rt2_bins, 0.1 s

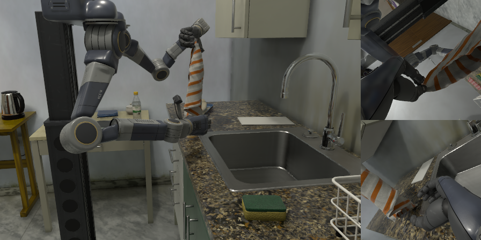R 391 -26 1010, 0 98 -18, 100 0 0, 43, tips 15 18 125, 21 76 126, 4 76 126, -12 76 121, -28 79 109. L 410 115 1299, 16 -97 -18, 97 13 21, 0, tips 15 -43 123, 22 -51 126, 8 -50 126, -13 -46 122, -27 -49 109. Base. Camera 190 -1165 1334, 12 95 -27, 99 -13 -1

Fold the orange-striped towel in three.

0 128 128 128 128 128 128 140 128 128 128 128 128 128 128 128 128 128 128 128 128 128 128 128 128 128 128 128 128 255 128 128 128 128 128 128 128 128 128 128 128 128 128 128 128 128 128 128
